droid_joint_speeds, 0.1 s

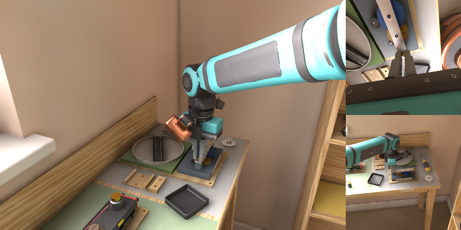R joints 42 3 110 0 67 -125, 509 -407 75, 1 0 -100, -99 13 -1, 8. Camera 338 214 494, 34 -84 -42, -93 -37 -1

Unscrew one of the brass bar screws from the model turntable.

[0.00, 0.00, 0.00, 0.01, 0.00, -1.68, 1.00]
